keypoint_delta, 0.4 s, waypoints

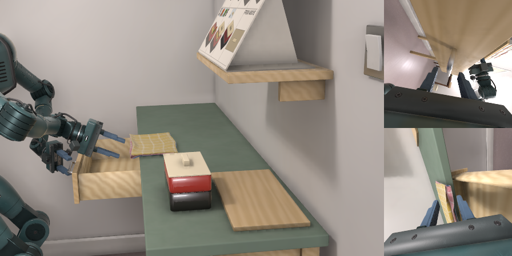R -249 453 1566, 91 41 10, -40 91 -5, 42. L -463 565 1736, 69 16 -71, 11 -99 -12, 48. Base. Camera 1281, -1 24 97, 100 2 0

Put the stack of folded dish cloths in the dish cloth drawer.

L490461516501536496484539513 B500500500
